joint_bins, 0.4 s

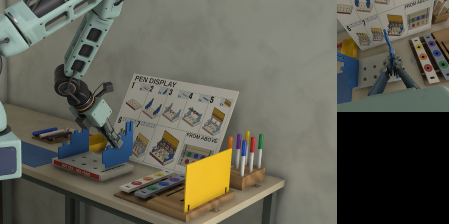R joints 4 54 46 130 38 -51 131, 487 280 97, 63 24 -73, 36 -93 0, 5. Torso joints 417. Base. Camera -196 -1159 567, 50 84 -23, 86 -50 5

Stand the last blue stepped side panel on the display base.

121 134 128 125 129 122 129 0 128 128 128 128
